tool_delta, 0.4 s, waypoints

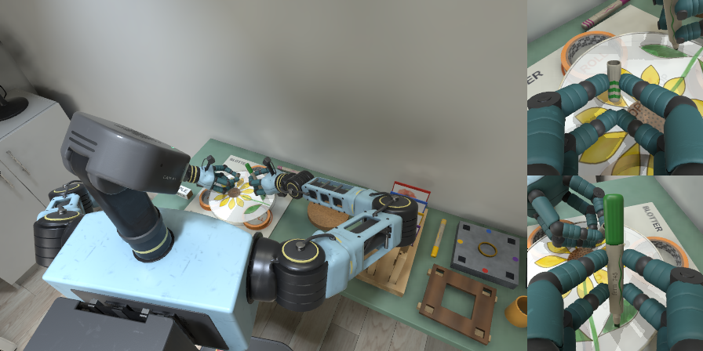R -109 830 751, -65 49 58, 68 4 73, 9, tips 19 -12 130, 19 13 130, -19 13 130, -19 -12 131. L -199 868 792, 83 52 20, 23 0 -97, 5, tips 19 10 130, 19 -12 130, -19 -3 127, -19 6 128. Base. Camera 923, -7 73 68, 99 10 0

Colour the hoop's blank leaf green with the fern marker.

R504515508500500500491t500515494i500474486m500472485r500528484 L498500502500500500495t500478488i499536474m500527481r500474481 B500500500
